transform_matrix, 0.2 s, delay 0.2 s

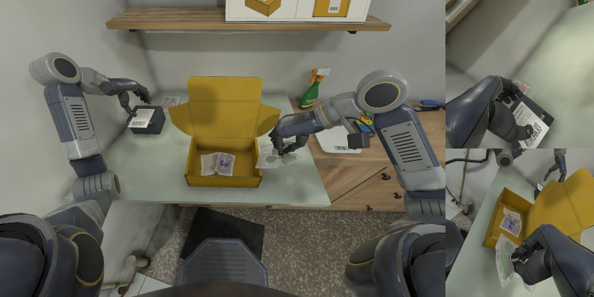R 358 -166 144, 0 -1 -100, 29 96 -1, 0, tips 10 36 121, 22 47 125, 2 52 128, -13 47 122, -28 88 110. L 548 316 149, 13 -6 -99, -90 42 -14, 57, tips 15 -11 124, 21 -83 125, 4 -83 125, -12 -84 122, -28 -86 109. Base. Camera 74 2 511, 62 1 -79, 2 -100 0
right matrix: -0.957 0.289 0.004 0.358 0.289 0.957 -0.010 -0.166 -0.007 -0.009 -1.000 0.144; gripper: 0.000; thumb: 0.010 0.036 0.121; index: 0.022 0.047 0.125; middle: 0.002 0.052 0.128; ring: -0.013 0.047 0.122; little: -0.028 0.088 0.110
left matrix: -0.423 -0.897 0.131 0.548 -0.906 0.419 -0.060 0.316 -0.001 -0.144 -0.990 0.149; gripper: 0.057; thumb: 0.015 -0.011 0.124; index: 0.021 -0.083 0.125; middle: 0.004 -0.083 0.125; ring: -0.012 -0.084 0.122; little: -0.028 -0.086 0.109
base: 0.000 0.000 0.000

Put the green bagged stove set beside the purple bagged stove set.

right matrix: -0.978 0.206 0.007 0.370 0.206 0.979 -0.008 -0.103 -0.009 -0.006 -1.000 0.145; thumb: 0.018 0.061 0.110; index: 0.019 0.029 0.116; middle: 0.005 0.036 0.119; ring: -0.012 0.047 0.121; little: -0.028 0.089 0.110
left matrix: -0.423 -0.897 0.131 0.548 -0.906 0.419 -0.060 0.315 -0.001 -0.144 -0.990 0.149; thumb: 0.014 -0.011 0.124
